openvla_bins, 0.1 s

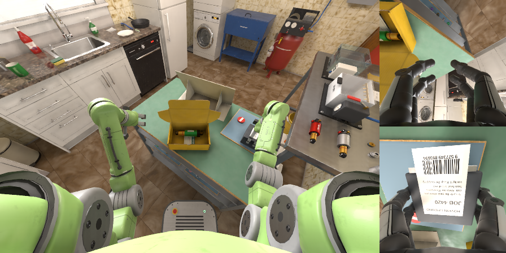R 405 53 784, 7 49 87, -57 73 -37, 116, tips 19 -65 148, 18 66 148, -18 67 147, -18 -64 148. L -271 -28 658, 1 7 100, -100 -1 1, 30, tips 18 23 146, 18 -23 147, -18 -23 146, -18 23 147. Base. Head 0 54. Camera 1556, 0 -58 -82

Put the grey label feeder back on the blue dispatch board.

128 130 131 128 128 128 205 128 128 128 128 128 128 128 128 128 128 128 128 128 128 128 128 128 128 60 128 128 128 128 128 128 128 128 128 128 128 128 128 128 128 128 128
